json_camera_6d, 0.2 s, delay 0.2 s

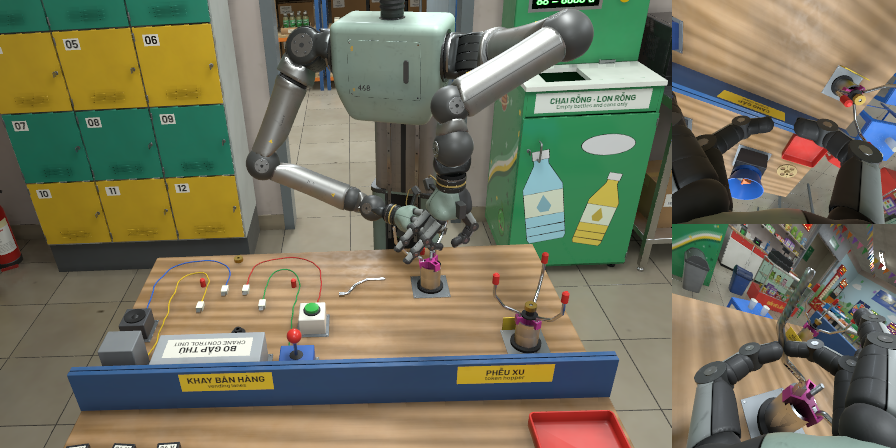R 298 17 1615, 82 27 -51, -47 -18 -86, 0, tips 0 -11 129, 23 77 145, 0 7 131, -23 87 141. L 237 51 1256, 5 85 52, 95 -20 25, 19, tips 0 19 129, 23 -103 129, 0 -18 130, -23 -102 130. Base. Camera 996, -5 -86 -51
{"right": {"position": [0.298, 0.017, 1.615], "rotation": [0.327, -0.945, 0.019, -0.473, -0.181, -0.862], "gripper": 0.000, "thumb": [0.000, -0.011, 0.129], "index": [0.023, 0.077, 0.145], "middle": [0.000, 0.007, 0.131], "ring": [-0.023, 0.087, 0.141]}, "left": {"position": [0.237, 0.051, 1.256], "rotation": [-0.316, -0.478, 0.820, 0.948, -0.203, 0.247], "gripper": 0.019, "thumb": [0.000, 0.019, 0.129], "index": [0.023, -0.103, 0.129], "middle": [0.000, -0.018, 0.130], "ring": [-0.023, -0.102, 0.130]}, "base": [0.000, 0.000, 0.000]}

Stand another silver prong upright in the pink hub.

{"right": {"position": [0.293, 0.017, 1.615], "rotation": [0.262, -0.965, -0.008, -0.517, -0.133, -0.845], "gripper": 0.000, "thumb": [0.000, 0.004, 0.120], "index": [0.023, 0.077, 0.145], "middle": [0.000, -0.016, 0.112], "ring": [-0.023, 0.090, 0.139]}, "left": {"position": [0.237, 0.051, 1.256], "rotation": [-0.316, -0.478, 0.820, 0.948, -0.202, 0.247], "gripper": 0.019, "thumb": [0.000, 0.019, 0.129], "index": [0.023, -0.103, 0.129], "middle": [0.000, -0.018, 0.130], "ring": [-0.023, -0.102, 0.130]}, "base": [0.000, 0.000, 0.000]}
